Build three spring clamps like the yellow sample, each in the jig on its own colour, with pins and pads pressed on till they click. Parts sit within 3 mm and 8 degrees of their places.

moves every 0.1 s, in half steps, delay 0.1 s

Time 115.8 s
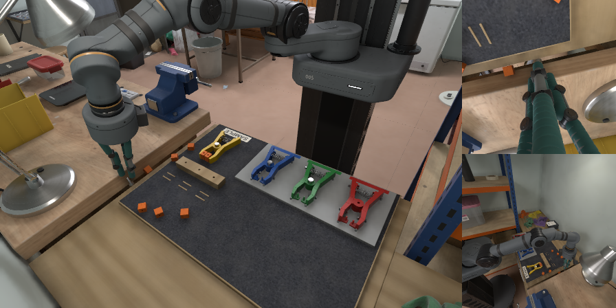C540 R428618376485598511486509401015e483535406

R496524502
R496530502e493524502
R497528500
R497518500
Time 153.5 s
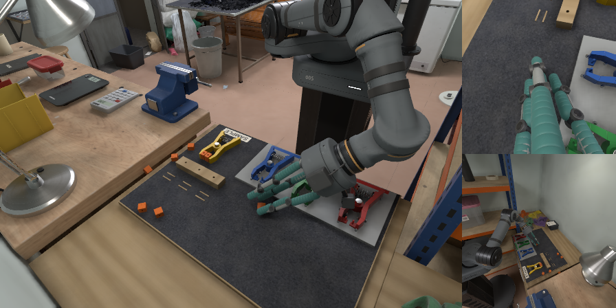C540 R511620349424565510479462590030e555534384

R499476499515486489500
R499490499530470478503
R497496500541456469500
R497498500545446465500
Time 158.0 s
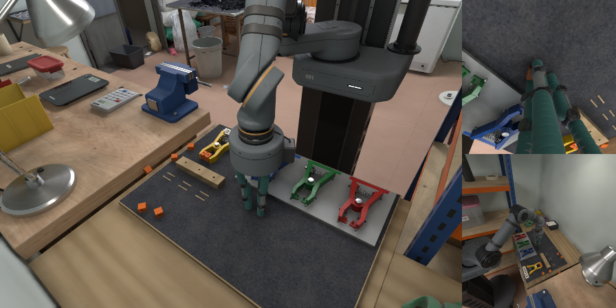C540 R508623349499600499441499419022e521513395

R504490501506500535500
R507494498509502551500e574506475
R507496498509502565500
R504498498510502576500
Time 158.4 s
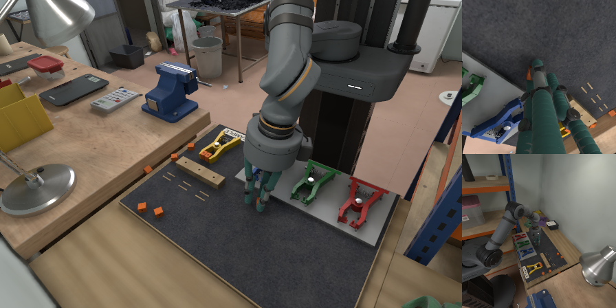C540 R509621349478597503442489419022e530513393

R504498496509502580500
R505500494507500579500
R505504494505500569500
R504510498503500551500
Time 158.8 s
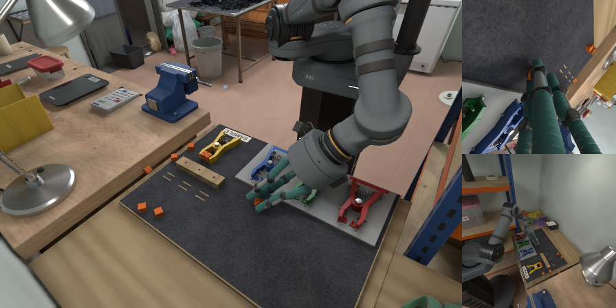C540 R510621349426566511455463418022e558530376

R503514500502498531500
R500510500501498514500
hold
hold
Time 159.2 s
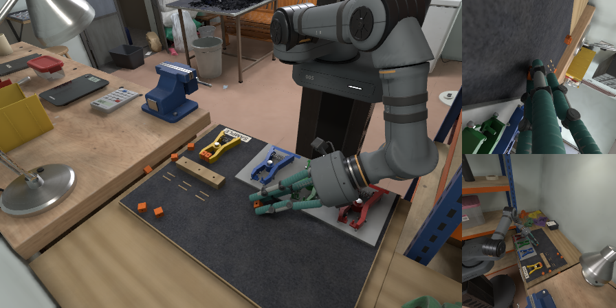C540 R511623349414550511464456418022e563538372

R501500501500500500510
R500500500500500500508e496506507
R500500500e497502506
Re499498501
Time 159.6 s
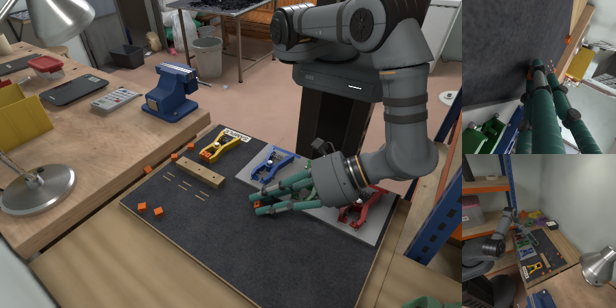C540 R511623349414550511464456418029e563538372

hold
hold
hold
R500488500
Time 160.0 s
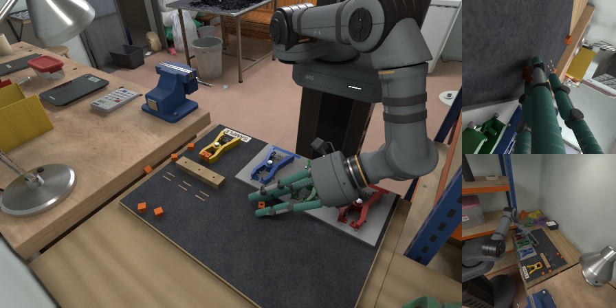C540 R511623349414550511464456418030e563538372

R500476500503500497500
R500474500510494485500
R500478500518486471503
R501480501525476458500
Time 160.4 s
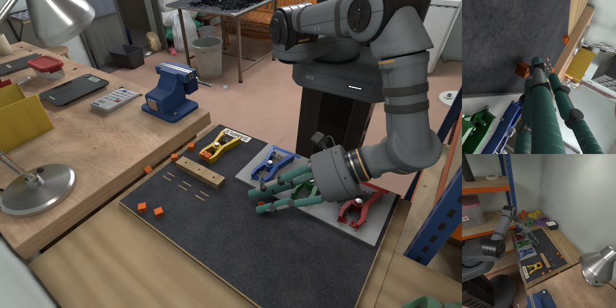C540 R511619349418556511464463414030e559529376

R504484501528468450500
R506488500531460442500
R507492498529454435500
R507498498523448435500
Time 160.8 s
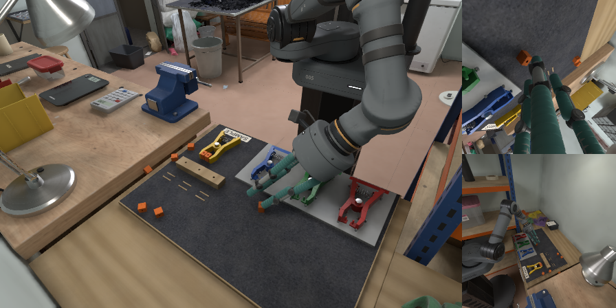C540 R512616349439579507477491403033e549516384

R506504500516446437500
R507512498509448441500
R505516497504450447500
R503522497499462459500
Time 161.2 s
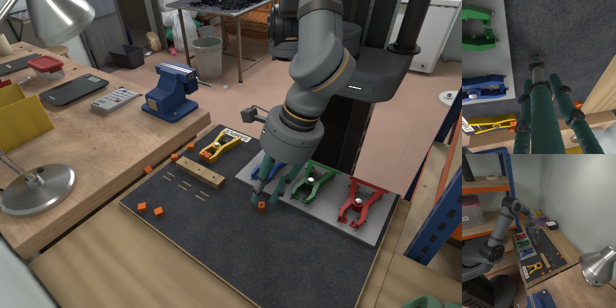C540 R513616349478598502516506402033e533507392

R501524499497474473500
R503518500499486486500
R503506500500496494500
hold
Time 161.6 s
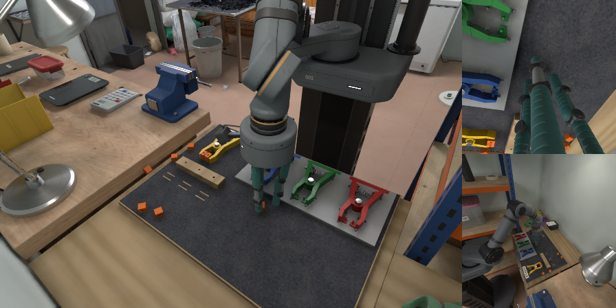C540 R513620348499600499538500407033e525509393

hold
hold
hold
R500510500500498500500
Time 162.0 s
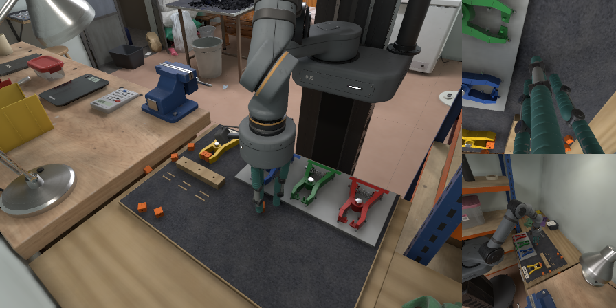C540 R513620348500600499538499407033e524509393

R501518501
R501516501500498500500
R500510500
R500508500
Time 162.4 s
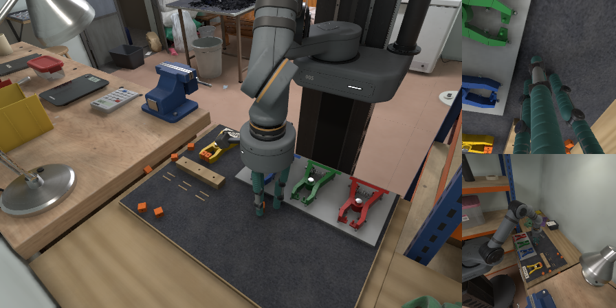C540 R514623349500600499539499408033e524511392

hold
R500502500
R500500500500500500476
hold
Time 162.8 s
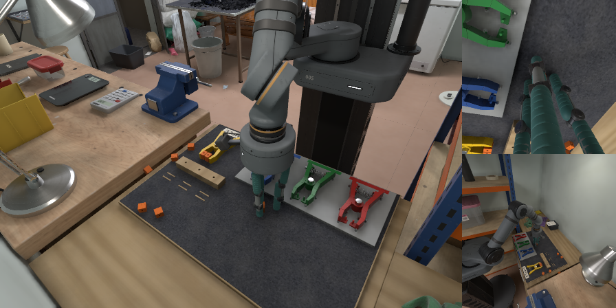C540 R514624349500600499539499408033e524511392

hold
hold
hold
hold
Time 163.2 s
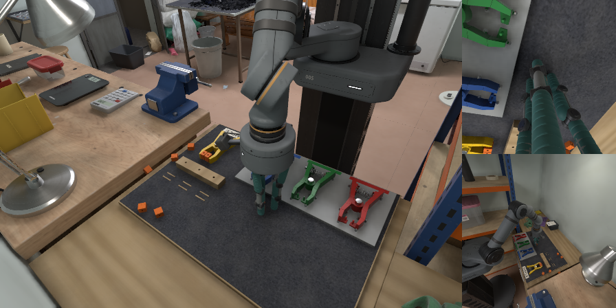C540 R514624349500600499539499408022e524511392

hold
hold
hold
hold
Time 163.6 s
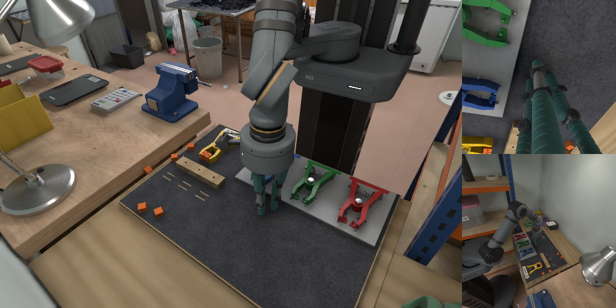C540 R514624349500600499539499408021e524511392

R500488500
R499476501500502500500
R501474511500514500500
R503478527500528500500
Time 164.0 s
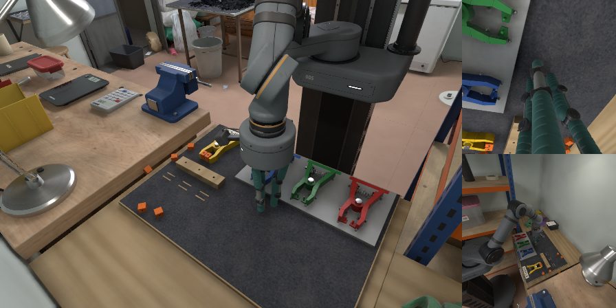C540 R513621349499600499537499407021e524510393

R505478545500538500500
R506478559501544499500
R505482563503546500500
R505490561503542500500
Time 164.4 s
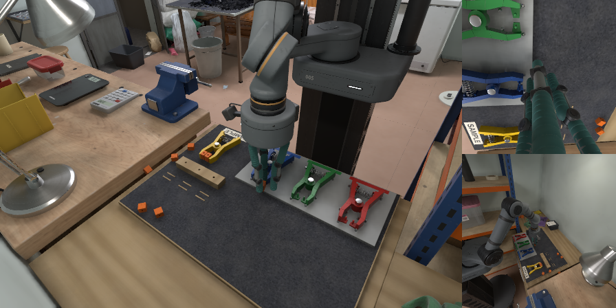C540 R515616359499600499508499400021e525504401

R504500544500532500500
R503508527500522500500
R502508513
hold
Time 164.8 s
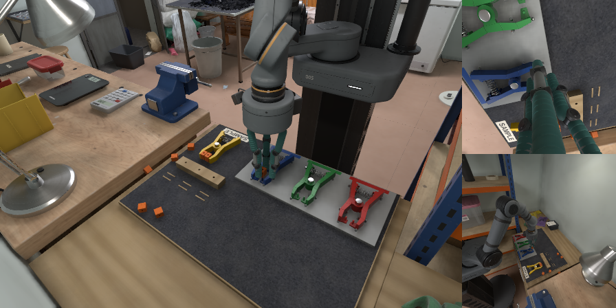C540 R515616368499600499486499401021e526500408

hold
hold
R499502499500502500500
R499504499
R499506499
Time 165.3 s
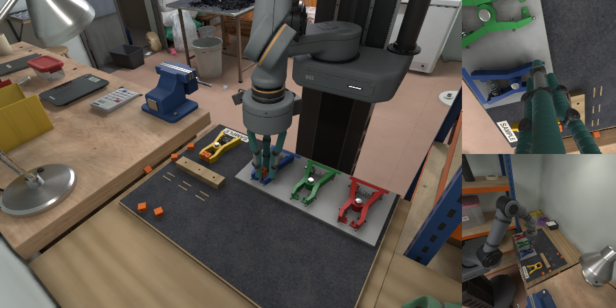C540 R515617368499600499486499401021e525500408

R499508499
R500508500
R500508500
R500508500
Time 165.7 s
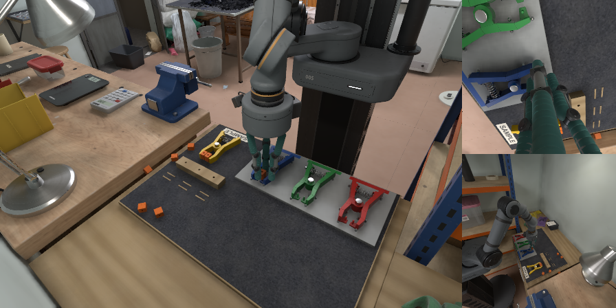C540 R515618368499600499486499401021e525501407

R500508500
R500510500
R500510500
R500506500
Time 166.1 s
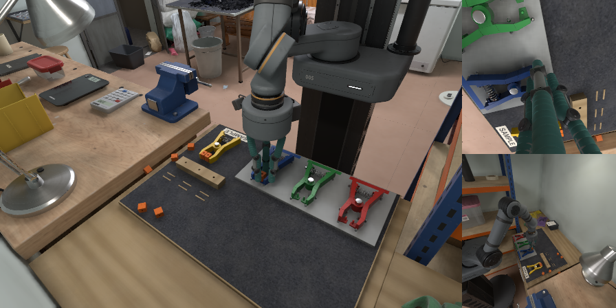C540 R515620368499600499486499401021e525502405

R500502500
hold
hold
R500504500
R500510500
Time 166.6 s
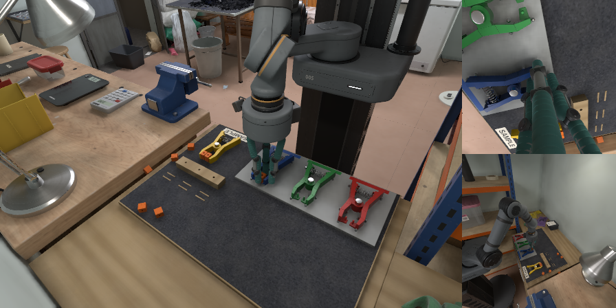C540 R515621368499600499486499401021e525502405

R500514500
R500518500501500499500
hold
R500518500
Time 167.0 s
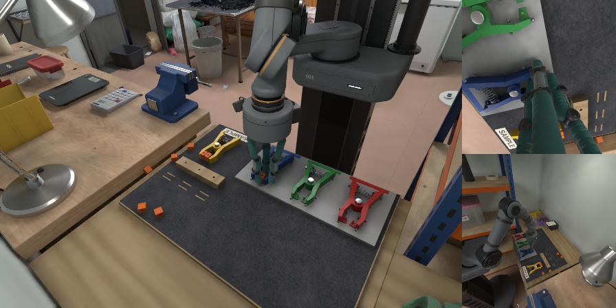C540 R515621368499600499486499401021e525503404

hold
hold
R500524500
R500528500
R500528500
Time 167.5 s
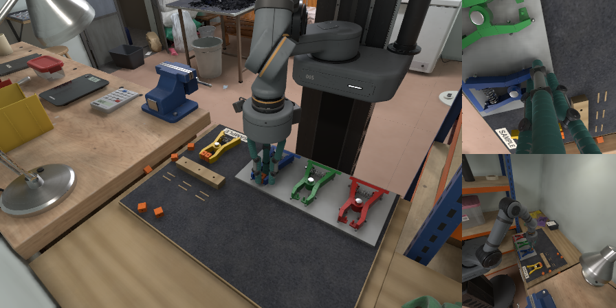C540 R515622368499600499486499401021e525503404

hold
hold
R500514500
R500504500501500499510
R500500500501500499508
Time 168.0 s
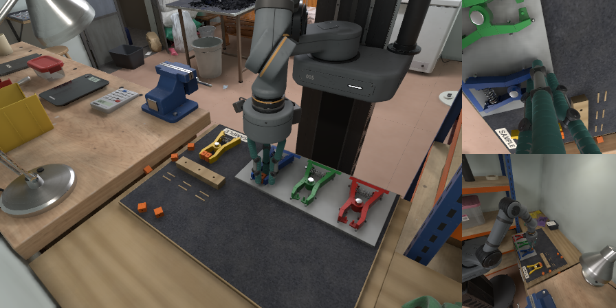C540 R515622368499600499486499401021e525503404

R500500500499500499500
hold
hold
hold
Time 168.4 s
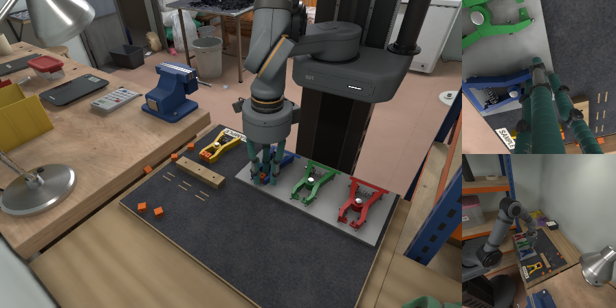C540 R515622368499600499485499401029e525503405

R500488500
R500474500
R500464500
R495464503
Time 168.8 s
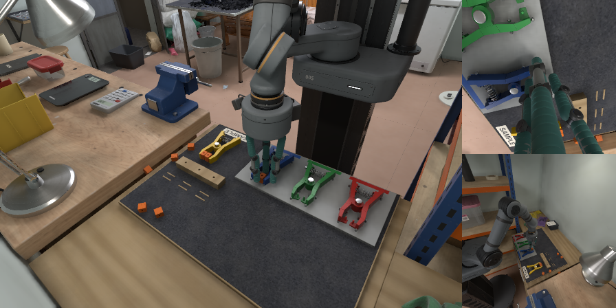C540 R515619368499600499486499401029e525501406

R468468515500508500500
R438476528500514500503
R409486539501516499500
R391492547501516499500
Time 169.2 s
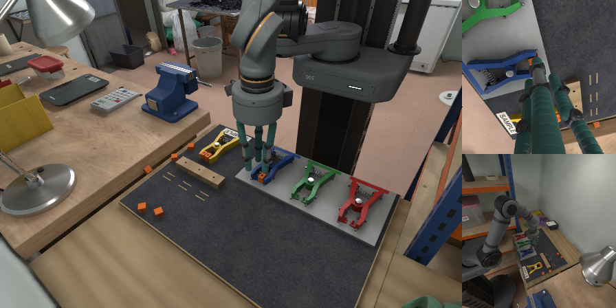C540 R508612371499600499480499402030e523498412

R384496552500516500500
R380500554500514503500
R380504554501514501500
R381506552500514500500
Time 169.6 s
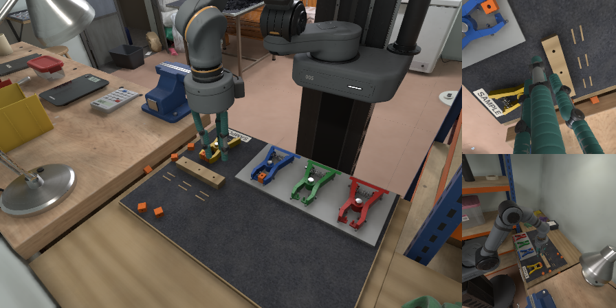C540 R484610382500600500469500405032e510500419

R389510549499514501500e439528529
R401514545500514503500e443532524
R425520533500510503500
R450522520500508503500
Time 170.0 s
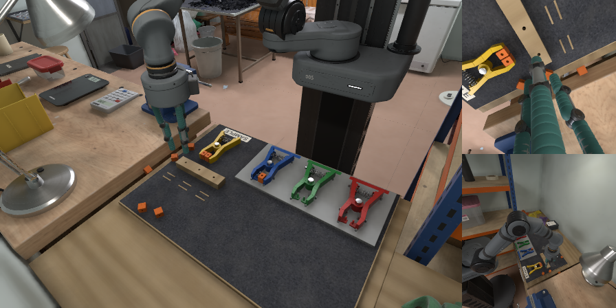C540 R459612393500600500459500409032e496506425

R476514508
hold
hold
hold
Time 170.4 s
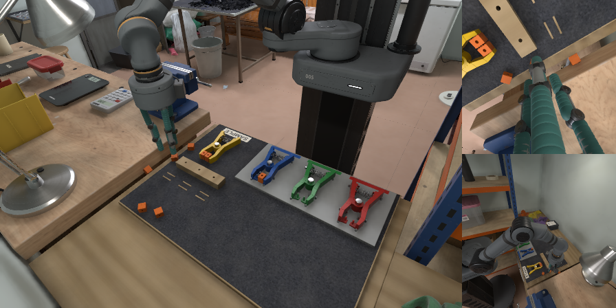C540 R452615396500600500456500410032e492510426

hold
hold
R493512502
R488524505
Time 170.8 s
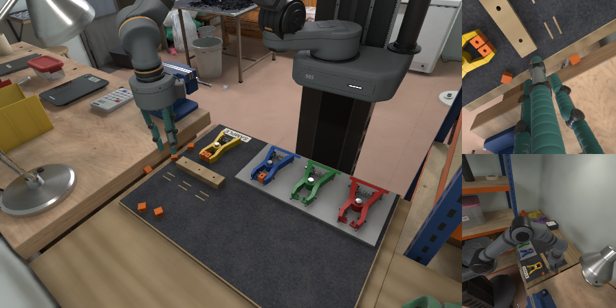C540 R452615396499600500456500410032e492509426

R490530505
R496532502
R501530501
R503526500
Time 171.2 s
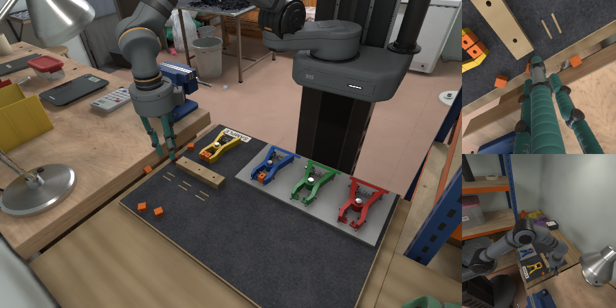C540 R451621397499600500456500410032e489513425

R500516500
R500508500
hold
R500500500
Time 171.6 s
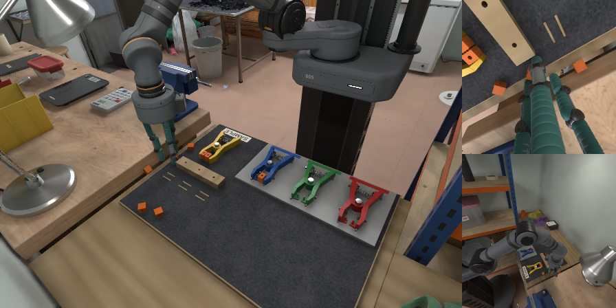C540 R451625397499600500456500410032e488515424

hold
R499500499500500500477
R500500500
hold
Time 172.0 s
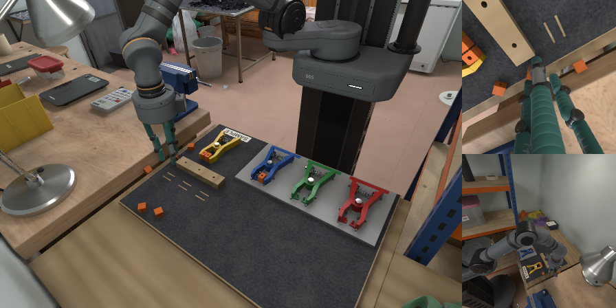C540 R451625397499600500456500410029e488515424

hold
hold
hold
hold
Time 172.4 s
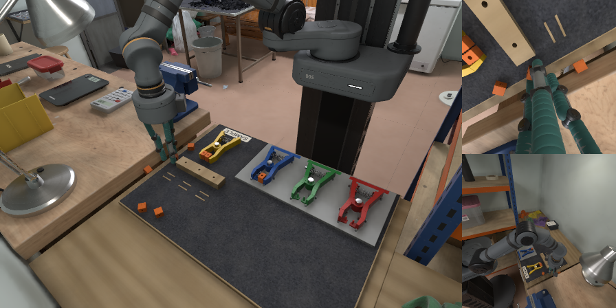C540 R451625397499600500456500410022e488515424

hold
hold
hold
R500486500
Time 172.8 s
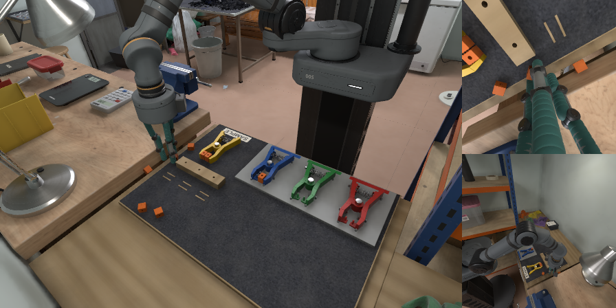C540 R451625397499600500456500410022e488515424

R501470499501502501500
R511462491506510511500
R526462480515518522500
R549464463523524531500
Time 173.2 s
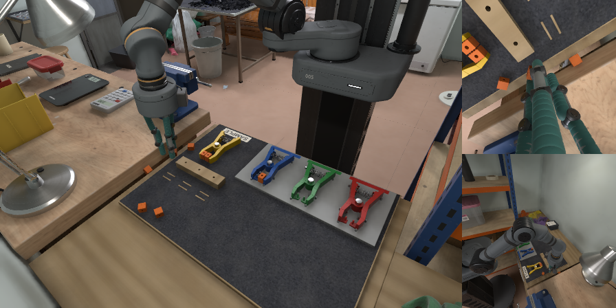C540 R452619396494600503451499413021e492511424

R565470448525530538500
R579478436524532543500
R587486430521532546500e592516394
R591494425518530549500e594540383
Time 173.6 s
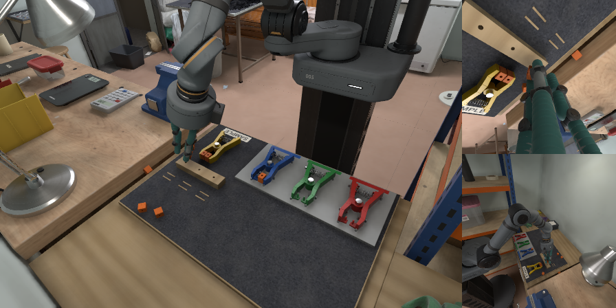C540 R467613384469592523434496425021e509506409

R592500424517528550500
R594508425516526552500
R592516427512524553500
R584524433509522553500
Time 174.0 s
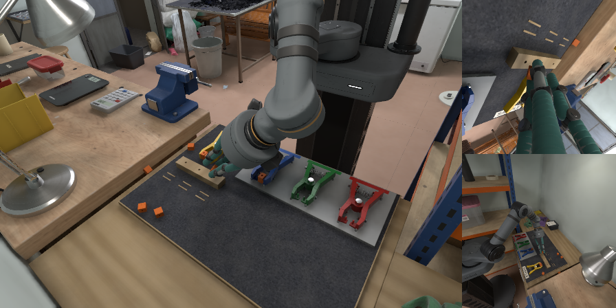C540 R487614368445572542424478439021e529517382

R568532445508518548500
R543540466505510534500
R523542486501504517500
R507526498500502506500
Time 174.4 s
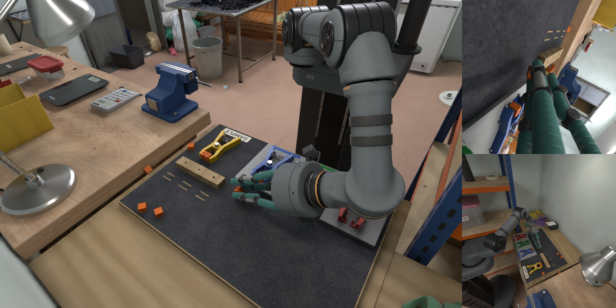C540 R500622357431550553427456447021e550542358

R500508500
hold
hold
R500500500499500499510
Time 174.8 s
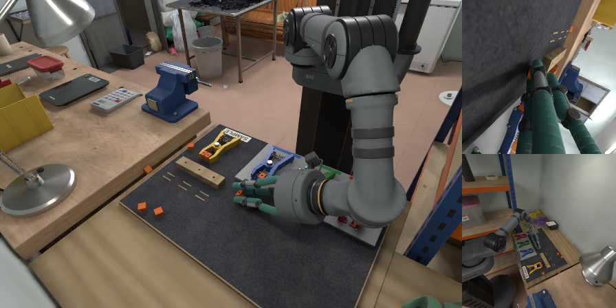C540 R501623357431550553427456447021e550543358

R500500500500500500508
hold
hold
hold
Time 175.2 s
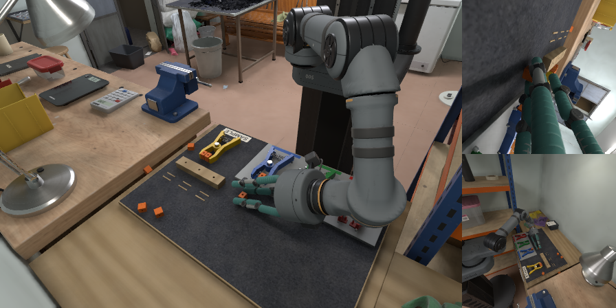C540 R501623357431550553427456447030e550543358

hold
R500488500
R500476500497502500500
R500476500482510502500
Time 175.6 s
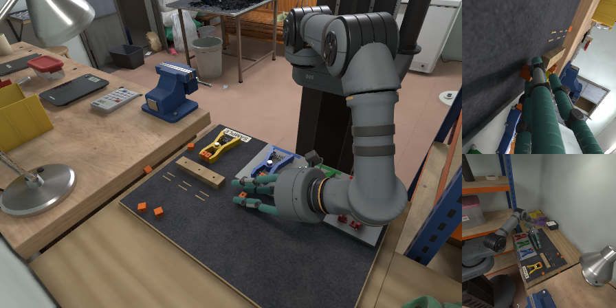C540 R501621357431550553427456447030e550543358

R499482501465520503503
R499484501449530506500
R499484501439542505500
R499488501432552504500e453448568
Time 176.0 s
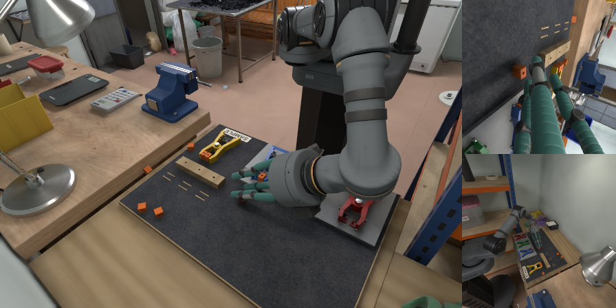C540 R501617357438563547422442476033e546533364

R499490501431560502500e449454578
R499492501433566500500
R500496500436570497500
R500500500440574492500
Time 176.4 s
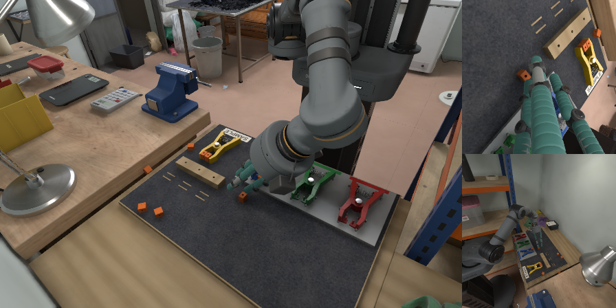C540 R500615357456583534428445542033e536523380

R499502501444576488500
R496504502450580484500
R496508502455580481500
R499514501463576478500
